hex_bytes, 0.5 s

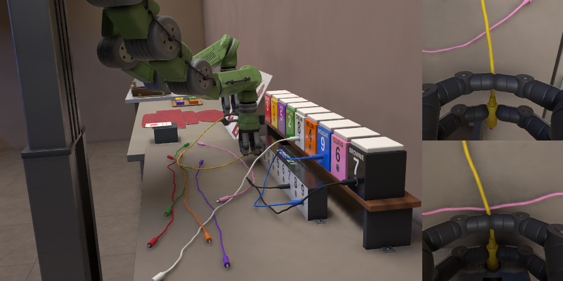R 106 422 1456, 0 100 0, -11 0 99, 0, tips 18 -6 130, 18 3 130, -18 10 130, -18 -11 130. L 59 327 1667, 2 100 0, -12 0 99, 0, tips 18 6 129, 18 -4 130, -18 -11 130, -18 11 131. Base. Camera 447, -1 24 97, 100 5 0

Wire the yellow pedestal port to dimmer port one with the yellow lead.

8457F773E800800800CF37FE74083B80091D8688008ED86180071C8637F8802805800800800FFF800800800800800800800800800800800800800800800
